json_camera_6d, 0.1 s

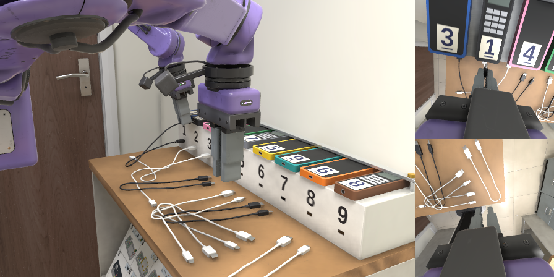R 28 46 621, 0 96 27, 46 24 -85, 14. L -64 -54 1165, 20 91 37, 46 24 -85, 8. Base. Camera 387, 0 -96 -27
{"right": {"position": [0.028, 0.046, 0.621], "rotation": [0.886, -0.128, 0.446, 0.464, 0.240, -0.853], "gripper": 0.014}, "left": {"position": [-0.064, -0.054, 1.165], "rotation": [0.864, -0.343, 0.368, 0.460, 0.244, -0.854], "gripper": 0.008}, "base": [0.000, 0.000, 0.000]}

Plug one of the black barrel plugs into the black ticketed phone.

{"right": {"position": [0.028, 0.046, 0.621], "rotation": [0.886, -0.129, 0.446, 0.464, 0.241, -0.853], "gripper": 0.014}, "left": {"position": [-0.064, -0.054, 1.164], "rotation": [0.865, -0.342, 0.366, 0.458, 0.246, -0.854], "gripper": 0.000}, "base": [0.000, 0.000, 0.000]}
